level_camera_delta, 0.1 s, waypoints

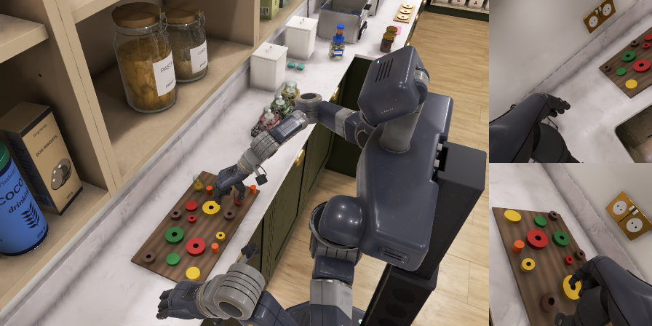R -50 957 850, 0 100 0, -99 0 -15, 31, tips 15 15 124, 15 79 126, 7 44 74, -10 40 66, -22 39 59. L -103 788 386, 0 100 0, 90 0 -44, 96, tips 15 12 123, 21 -106 124, 4 -106 125, -13 -107 122, -28 -104 102. Base. Camera 1047, 0 68 73, 100 0 0

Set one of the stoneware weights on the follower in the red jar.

R498517495500498500499t500500501i501500500m500500500r500500500l501500500 L501500501500500500500 B501500500
